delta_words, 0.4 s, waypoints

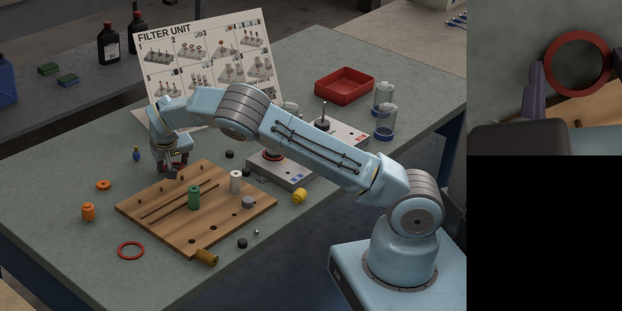R -146 1050 1544, -8 96 28, 87 -7 49, 58. Base. Camera 1918, 2 55 84, 100 -4 0

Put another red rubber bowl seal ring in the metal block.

R right 8 up 28 away 3 cw 2 close 10 B500500500
